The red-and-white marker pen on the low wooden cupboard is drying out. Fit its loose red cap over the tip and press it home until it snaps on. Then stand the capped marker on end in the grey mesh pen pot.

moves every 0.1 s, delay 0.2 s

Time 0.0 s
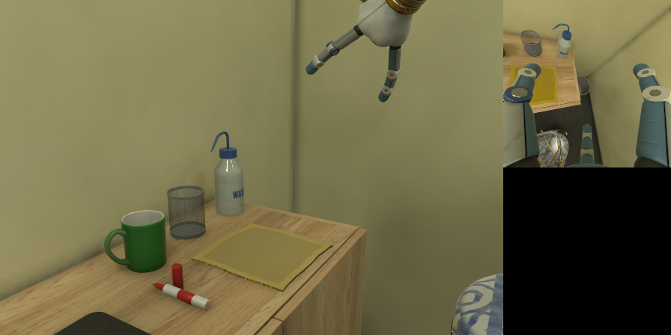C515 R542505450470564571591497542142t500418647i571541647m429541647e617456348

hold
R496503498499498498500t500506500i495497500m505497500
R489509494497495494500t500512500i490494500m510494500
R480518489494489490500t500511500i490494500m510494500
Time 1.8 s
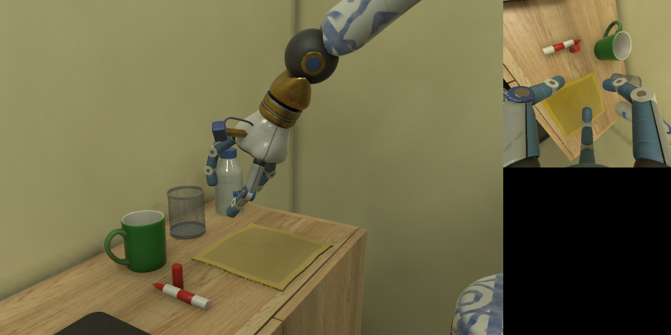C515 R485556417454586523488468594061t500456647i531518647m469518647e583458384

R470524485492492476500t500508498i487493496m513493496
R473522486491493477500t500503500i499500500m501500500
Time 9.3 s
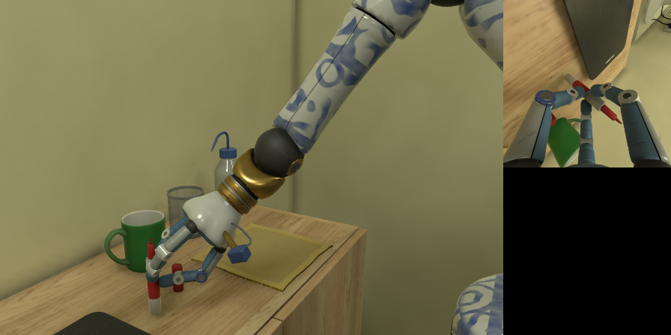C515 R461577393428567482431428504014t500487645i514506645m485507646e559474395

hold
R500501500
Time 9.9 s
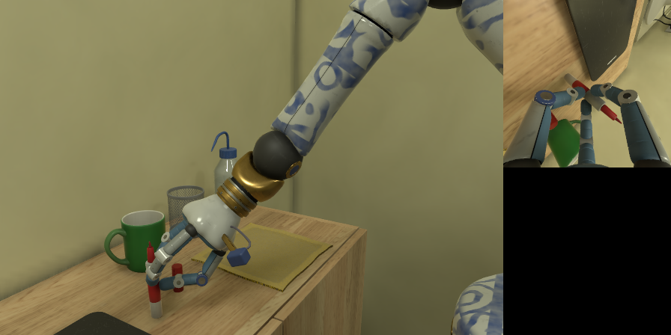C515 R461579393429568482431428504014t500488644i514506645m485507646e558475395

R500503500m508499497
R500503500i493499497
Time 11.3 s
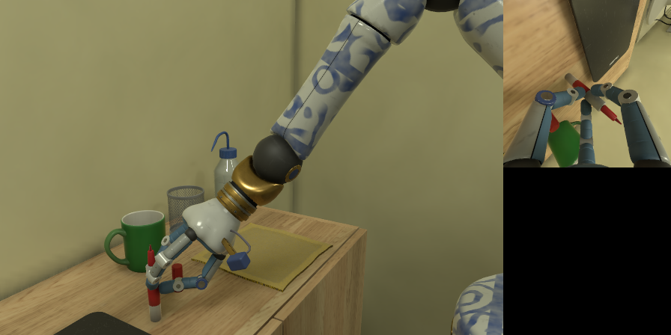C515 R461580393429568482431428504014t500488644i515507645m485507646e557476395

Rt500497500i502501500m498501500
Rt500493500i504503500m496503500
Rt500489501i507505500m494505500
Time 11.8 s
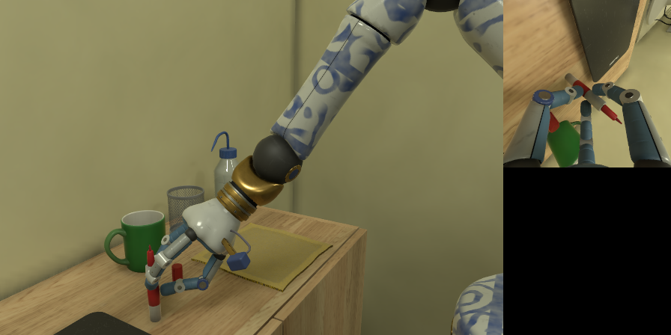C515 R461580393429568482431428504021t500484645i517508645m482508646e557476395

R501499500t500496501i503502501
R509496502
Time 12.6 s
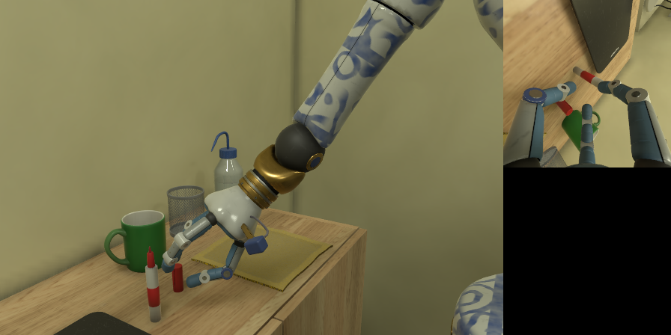C515 R469575398427567487432430521040t500472646i524514646m476514646e564470394

R502503517480538497500
R501506516481536497500
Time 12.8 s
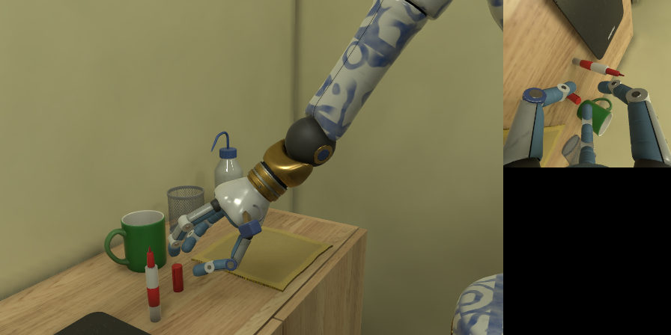C515 R471573402426567497440436548040t500472646i524514646m476514646e567468391

R501508514482533497500
R501507511487526498500
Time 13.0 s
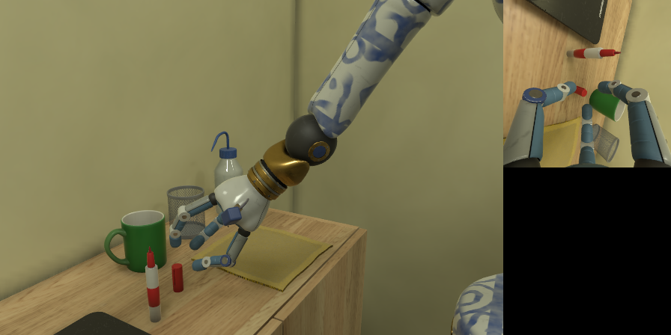C515 R472573406428569507455447572040t500472646i524514646m476514646e566467388

R501504507492517499500
R500501503496508499500
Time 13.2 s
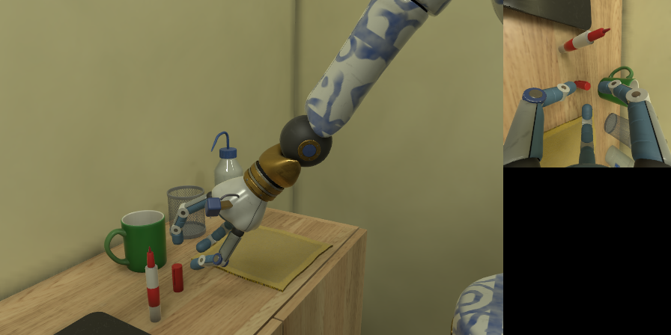C515 R472576410433573515478461590040t500472646i524514646m476514646e563468384

R500500502
hold
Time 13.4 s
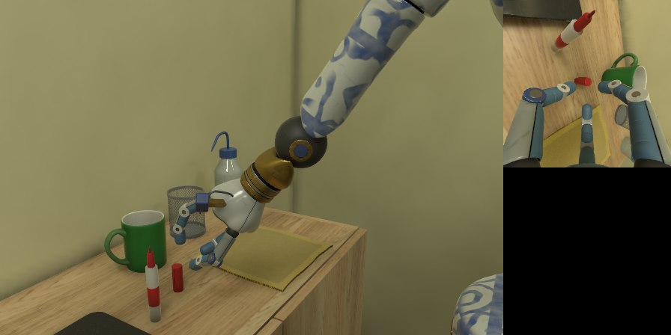C515 R472576411435574518486465593040t500472646i524514646m476514646e563468383

R500500500
R500501500
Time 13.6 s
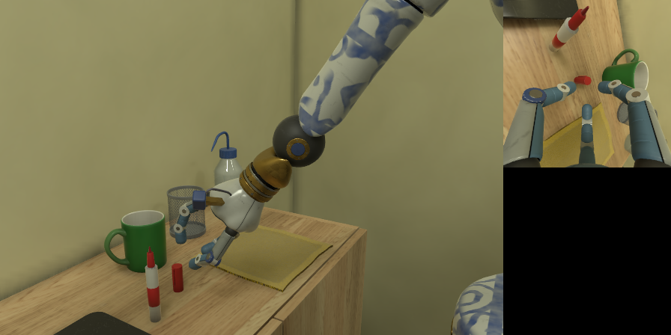C515 R472576411436574518488467594040t500472646i524514646m476514646e563468383

R496506501
R491513502
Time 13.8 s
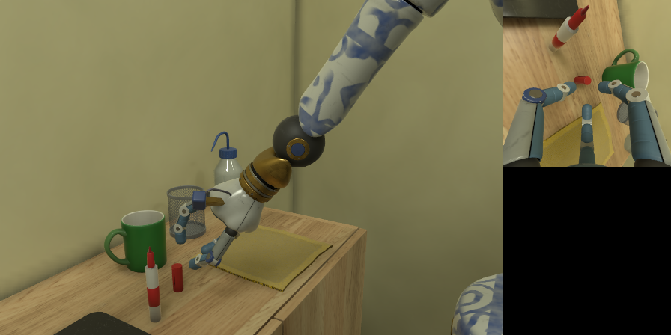C515 R472576411436574518488466593040t500472646i524514646m476514646e562468383

R488518503
R487520503t500502500i499499500m502499500
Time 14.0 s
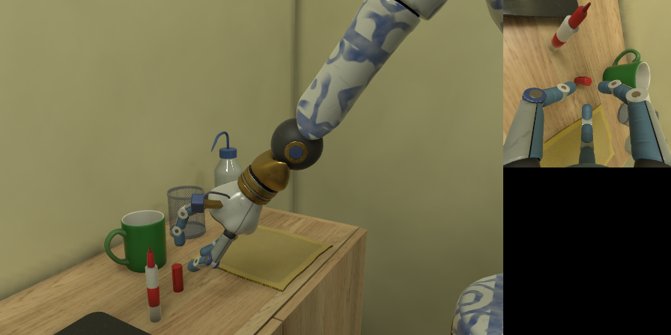C515 R471578412436574518488466593040t500472646i524514646m476514646e561469383

R488519503t500505500i496498500m504498500
R490515502
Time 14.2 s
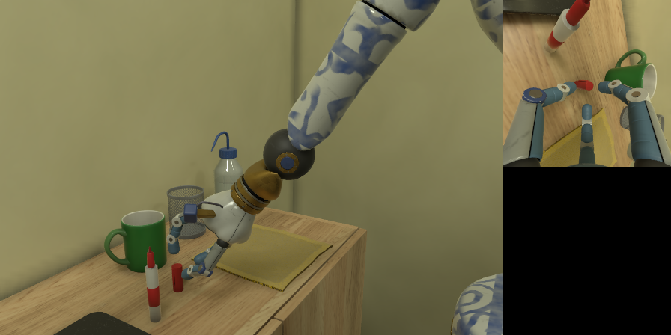C515 R468582412436575518488467593040t500472646i524514646m476514646e558472384

R494508501t500505500i496498500m504498500
R498503500t500505500i496498500m504498500
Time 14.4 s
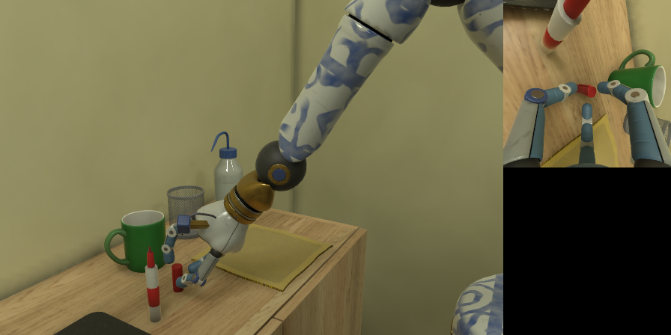C515 R466586413436575518488467593035t500475646i522513646m478513647e554475385

Rt500505500i496498500m504498500
Rt500505500i496498500m504497500
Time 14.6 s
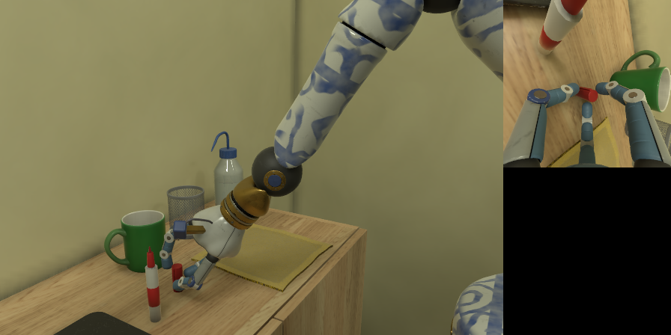C515 R465588413436574518488466593030t500478646i520512646m480512647e552477385

Rt500505500i496498500m504497500
Rt500505500i496498500m504497500
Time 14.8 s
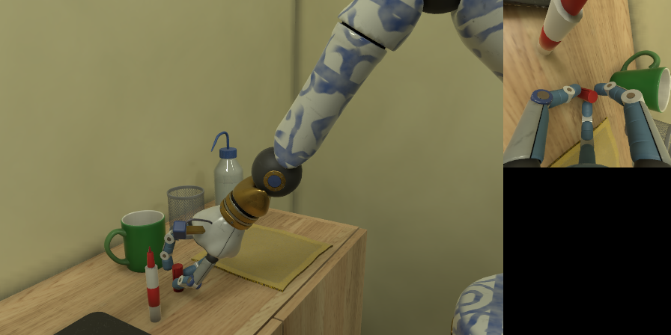C515 R464588413436574518488466593024t500481646i518510646m482510647e552477385

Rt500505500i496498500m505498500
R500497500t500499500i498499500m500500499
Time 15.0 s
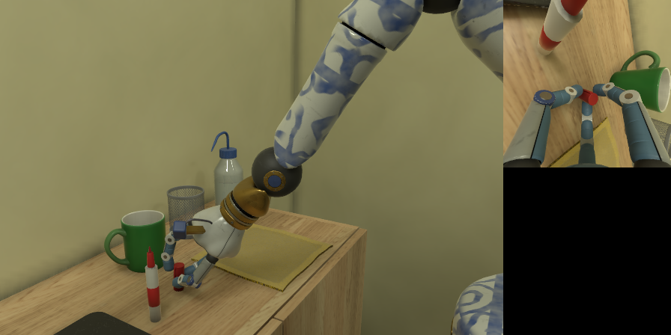C515 R464588413436574518488466593019t500484647i515509647m484509647e552477385

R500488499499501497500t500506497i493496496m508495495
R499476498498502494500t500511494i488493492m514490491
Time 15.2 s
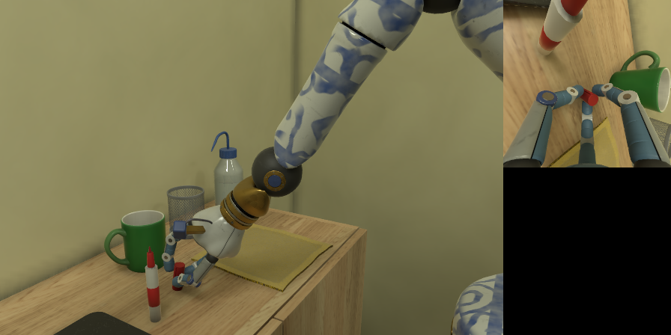C515 R464587413436574518488466593017t500485647i514509647m485510648e552477385

R498460497496503491500i487492492m514491492
R496447495495503487500i490494495m512493494e523483505
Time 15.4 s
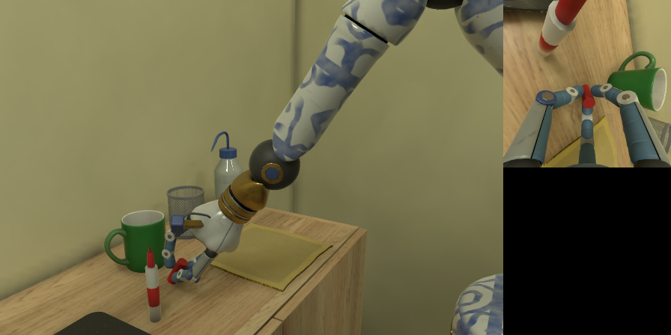C515 R464584413438576518488468594014t500486646i512507646m486508646e553476385

R495438493494504484500t500510495i490494495m513492493
R494440490493505481500t500512494i488493494m515491492
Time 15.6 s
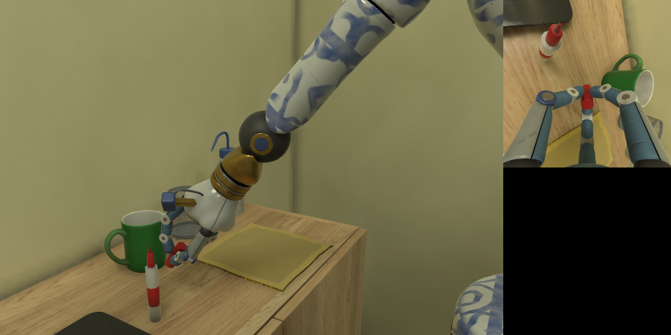C515 R464575412444581517488472595012t500487646i512506645m487508646e557473385

R490456479491506477500t500513493i486492491m517490490
R487475470490506475500t500514493i485492491
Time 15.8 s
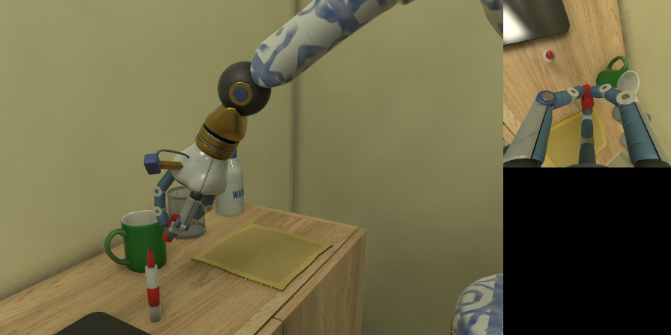C515 R463562410455588515488477597012t500487646i512506645m487508646e561470386

R486492465491506476500
R488503467492505479500
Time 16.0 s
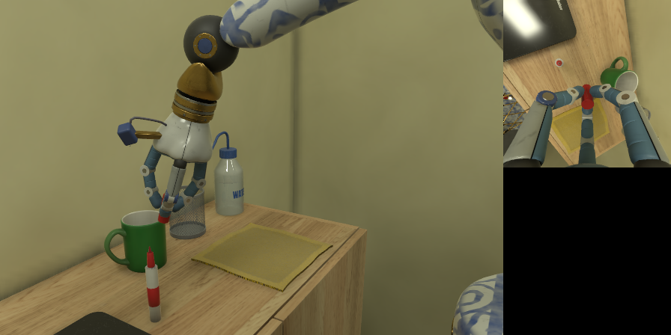C515 R462554405472595510489486598012t500487646i512506645m487508646e558471385

R491508476494503485500
R495509487497502491500
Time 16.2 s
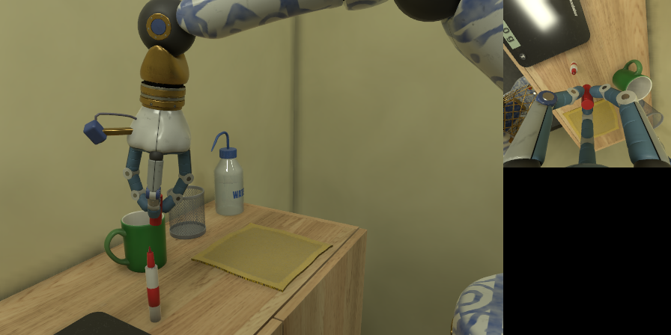C515 R460553398489599505491494599012t500487646i512506645m487508646e549480384

R499506495
hold
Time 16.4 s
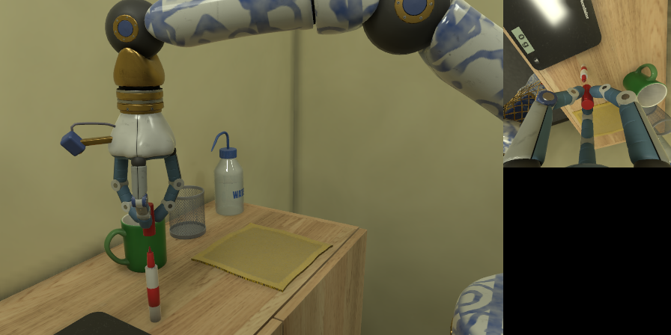C515 R458554393498600501493499600012t500487646i512506645m487508646e541489383

R500501499499500500500
hold
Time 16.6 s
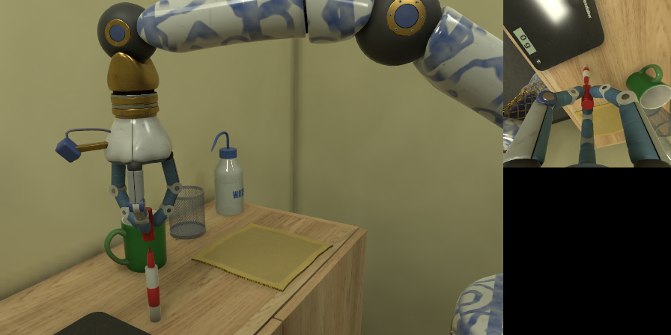C515 R458555393500600501494499600012t500487646i512506645m487508646e539492382

R500500500
Ri485493492m517489490
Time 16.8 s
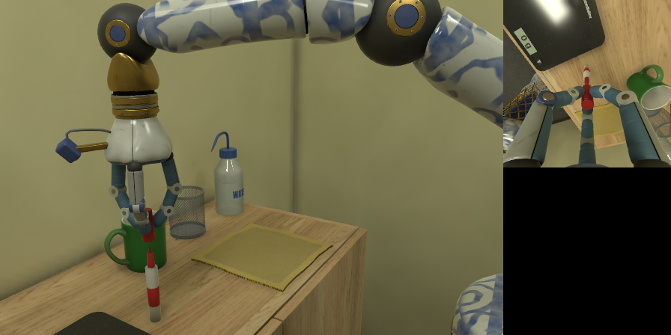C515 R458556392500600500494500600012t500487646i512506645m487508646e539492382

R501502500500500502500
R501505499500500503500
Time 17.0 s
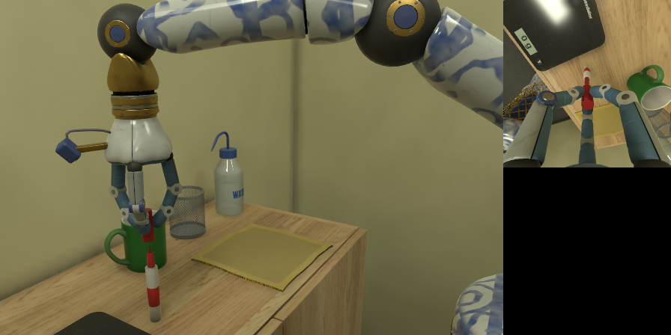C515 R458556392500600500494500600012t500487646i512506645m487508646e539492383

R502505499500500503500
R501505499500500503500
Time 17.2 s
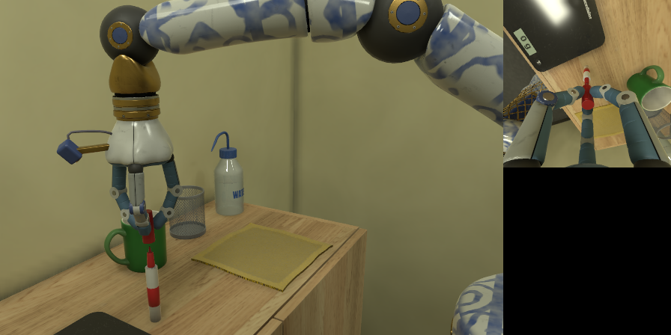C515 R458556392498600500494500600012t500487646i511507645m487508646e539491383

R501505500
R501504500
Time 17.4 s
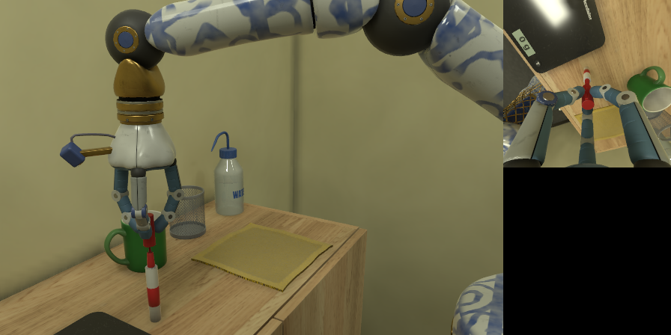C515 R458558392496600500494500600012t500487646i511507645m487508646e541489383

R500505500500500501500
R500505500
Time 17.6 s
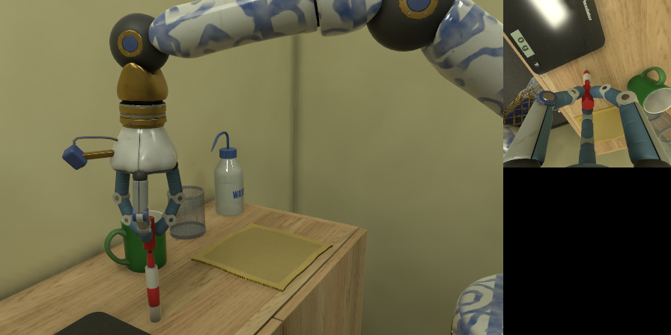C515 R459559392495600500494500600012t500487646i511507645m487508646e542488383

R500505500
R500505500
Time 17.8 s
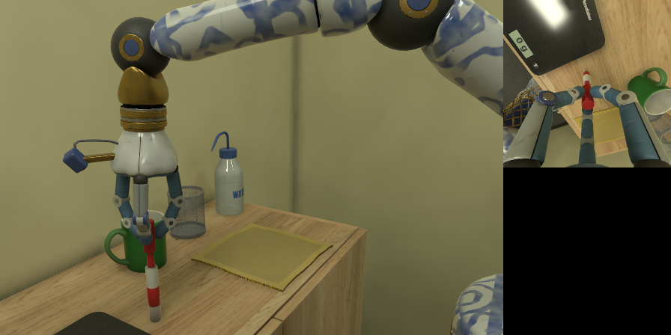C515 R458560392495600500494500600012t500487646i511507645m487508646e542488383

R500505500m517488489
R501505500
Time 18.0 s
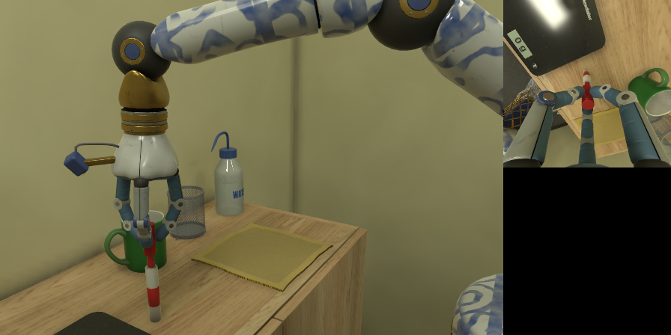C515 R458561392494600500494500600012t500487646i511507645m487508646e542488383

R501506500
R500505500
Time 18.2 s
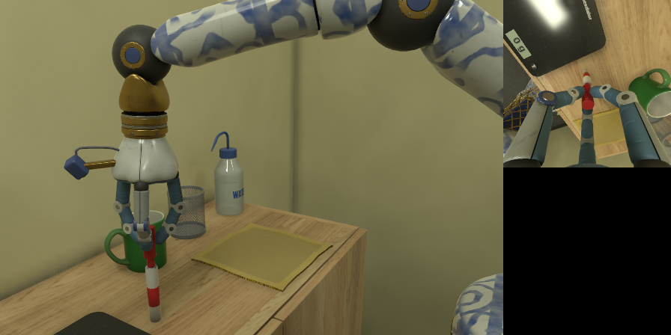C515 R458562392494600500494500600012t500487646i511507645m487508646e542488383

R500505501
R500505500
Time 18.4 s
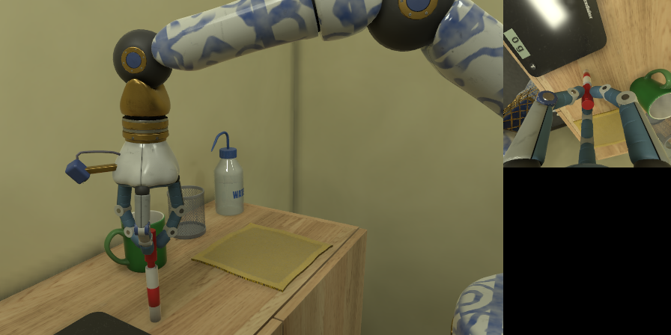C515 R459563392495600500494500600012t500487646i511507645m487508646e542488383

R500505500
R500505500
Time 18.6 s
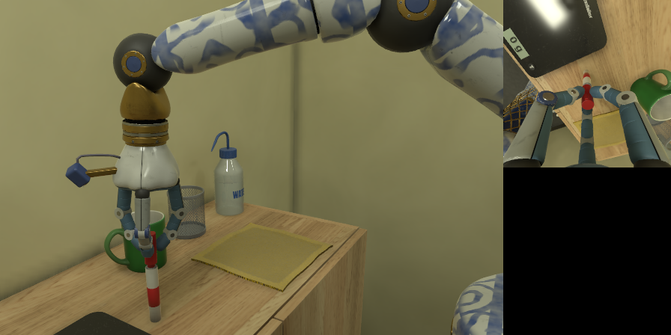C515 R458565392494600500494500600012t500487646i511507645m487508646e541488383

R500505500
R501506500
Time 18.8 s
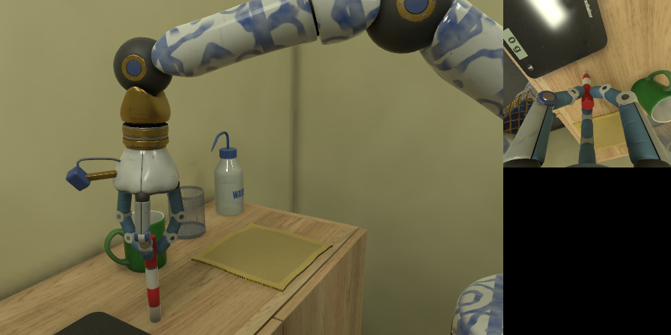C515 R458566392494600500494500600012t500487646i511507645m487508646e541488383

R500499500
hold
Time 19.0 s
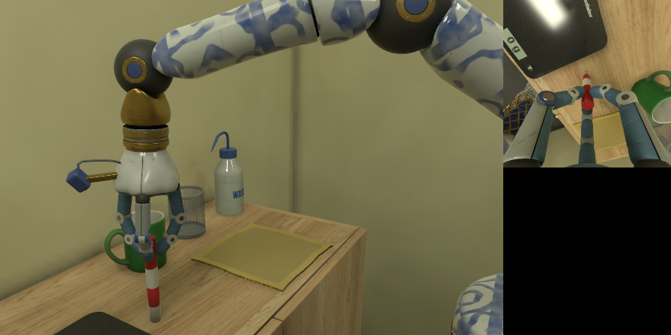C515 R458566392494600500494500600012t500487646i511507645m487508646e541489383

hold
hold
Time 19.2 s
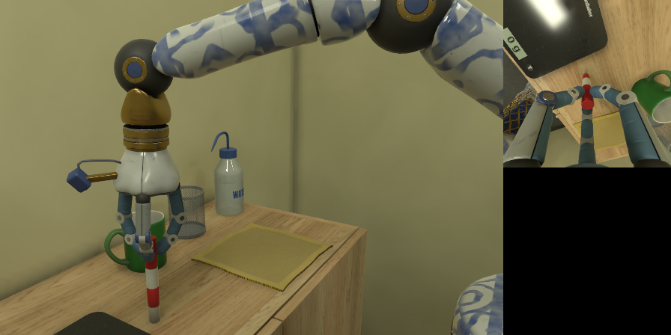C515 R458566392494600500494500600012t500487646i511507645m487508646e541489383

hold
hold
R500489500
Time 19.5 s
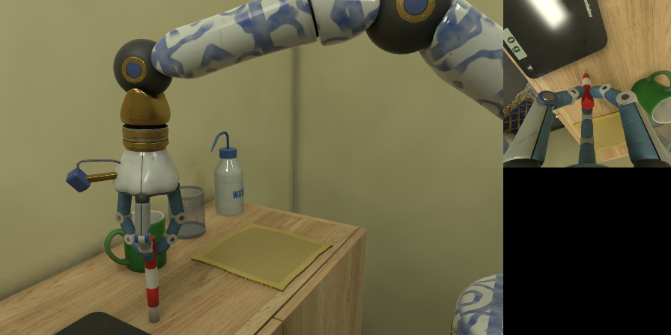C515 R458566392494600500494500600012t500487646i511507645m487508646e541489383

R500478502500500501500
R497469513502498507500
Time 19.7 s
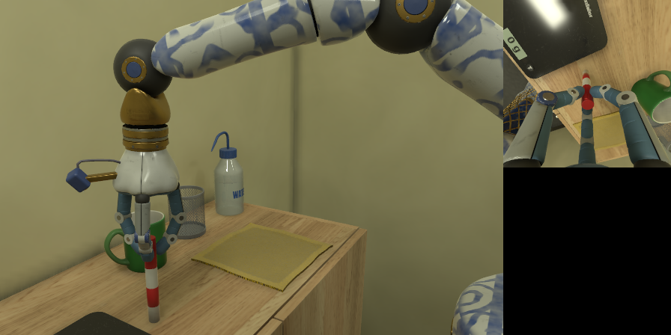C515 R458566392495600500494500600012t500487646i511507645m487508646e541489383

R493466527506496514500
R491469538508495520500
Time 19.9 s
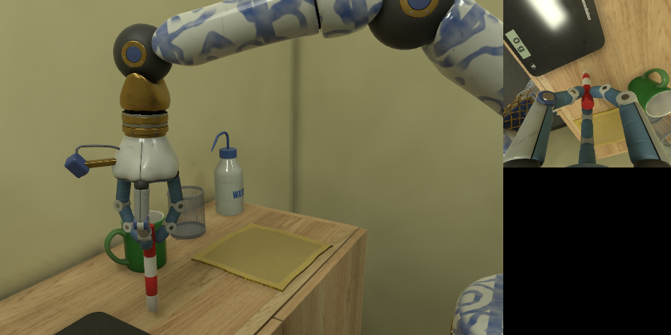C515 R458560393493600500493499600012t500487646i511507645m487508646e542487383

R490475545510493523500
R493479554512492523500
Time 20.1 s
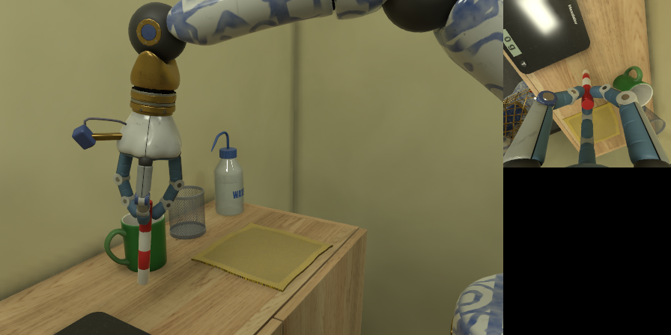C515 R456552400480598505490493599012t500487646i511507645m487508646e546482384

R498482560513491520500
R506485562513491513500
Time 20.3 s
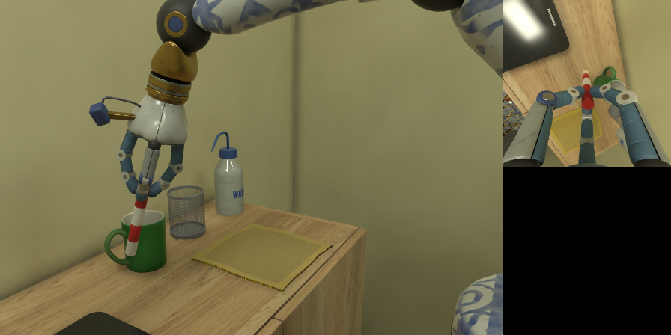C515 R453546414460591513486480597012t500487646i511507645m487508646e556474388

R514489563513491506500i485494492m518489489
R521494562513491499500
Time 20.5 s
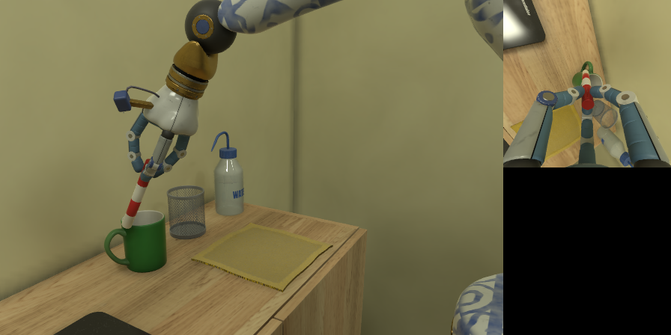C515 R453544424451585517483472595012t500487646i511507645m487508646e558473390

R525497560512492494500
R526499555511493492500
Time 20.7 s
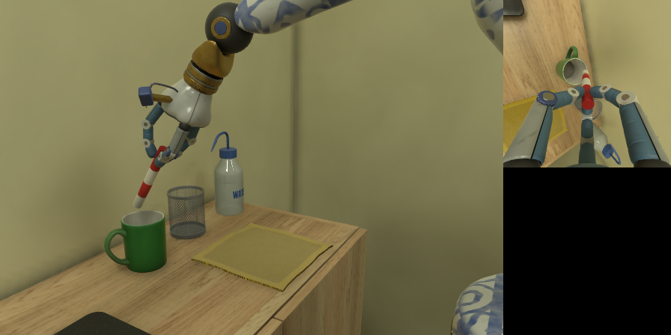C515 R457542437448582522478463590012t500487646i511507645m487508646e562471394

R524499550511494492500
R518499537508496493500
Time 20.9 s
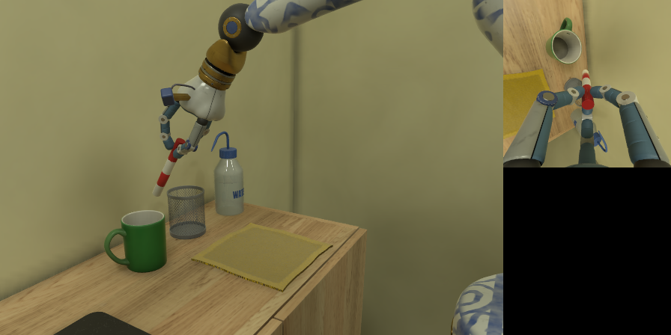C515 R463541450451583526470456585012t500487646i511507645m487508646e564472398

R512500523505498496500
R506499511503499498500
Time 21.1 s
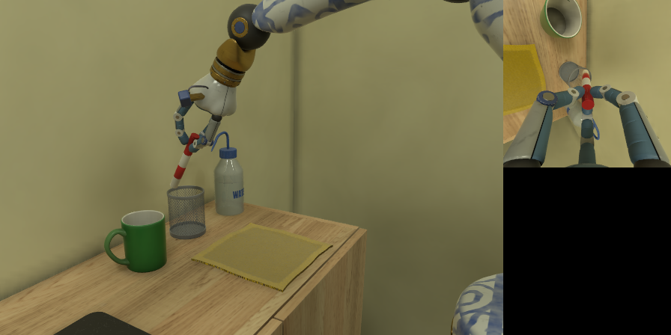C515 R468541460454584530464452580012t500487646i511507645m487508646e565473402

R502499503
hold
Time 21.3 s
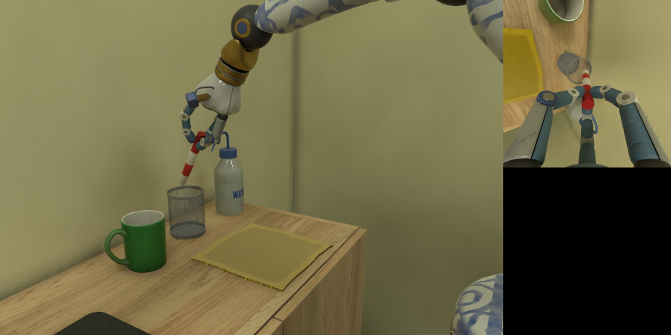C515 R470541464456584532462451578012t500487646i511507645m487508646e566473404

hold
hold
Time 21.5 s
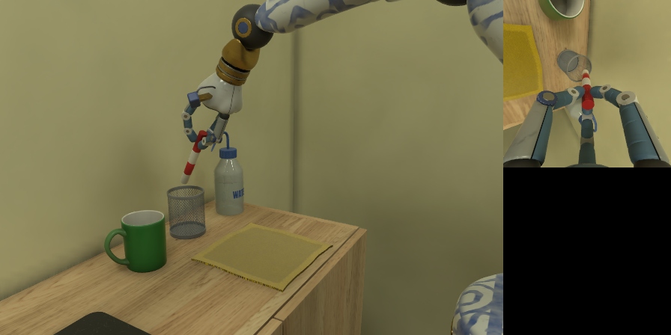C515 R470541465456584532462451578012t500487646i511507645m487508646e566473404

R497507502497501498500i486493492m518490489
R494516505494502494500
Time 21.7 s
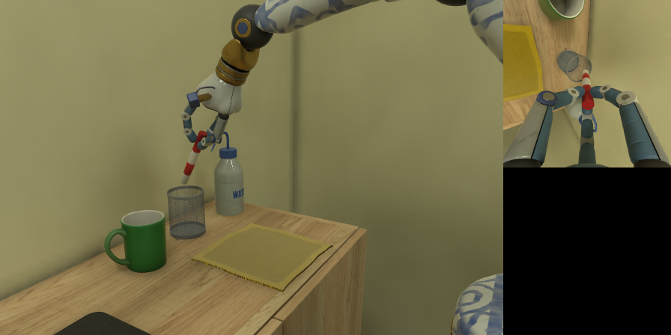C515 R470541465456584532462451578012t500487646i511507645m487508646e566473404

R489528509489503489500
R487537510486505487500
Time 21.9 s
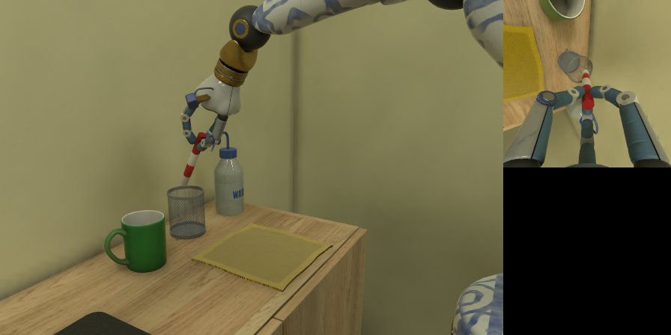C515 R469544465460587529461456581012t500488646i511507645m487508646e562477406

R488542509486506488500
R492538506489505490500
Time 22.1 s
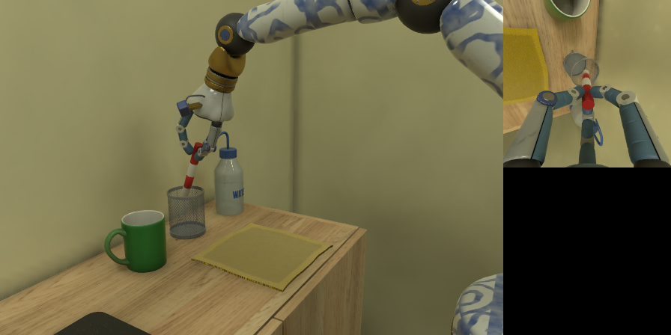C515 R467550467467592523460465585012t500488646i511507645m487508646e558482409

R496527503494503494500
R499516501498502498500
